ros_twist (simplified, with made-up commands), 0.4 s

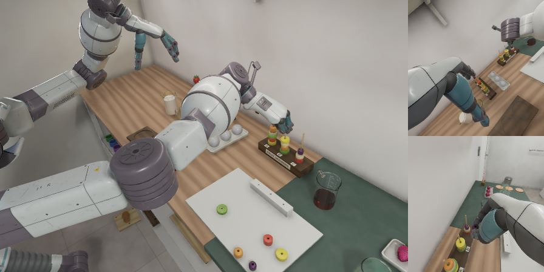R 1028 -49 191, 45 12 -89, 25 -97 0, 3, tips 21 42 153, 24 75 155, 9 55 78. L 689 274 398, 0 0 -100, -100 0 0, 119, tips 22 14 152, 30 -130 154, 6 -130 154. Base. Camera 584 -700 756, 19 78 -60, 94 -32 -11

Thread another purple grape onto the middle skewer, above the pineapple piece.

right_twist: {linear: {x: 0.030, y: 0.035, z: 0.023}, angular: {x: 0.00, y: 0.00, z: 0.00}}
right_gripper: {position: 0.000}
right_thumb: {thumb_x: 0.000, thumb_y: 0.000, thumb_z: 0.000}
right_index: {index_x: 0.000, index_y: 0.000, index_z: 0.000}
right_middle: {middle_x: 0.000, middle_y: 0.000, middle_z: 0.000}
left_twist: {linear: {x: 0.000, y: 0.000, z: 0.000}, angular: {x: 0.00, y: 0.00, z: 0.00}}
left_gripper: {position: 0.119}
left_thumb: {thumb_x: 0.000, thumb_y: 0.000, thumb_z: 0.000}
left_index: {index_x: 0.000, index_y: 0.000, index_z: 0.000}
left_middle: {middle_x: 0.000, middle_y: 0.000, middle_z: 0.000}
cmd_vel: {linear: {x: 0.000, y: 0.000}, angular: {z: 0.000}}
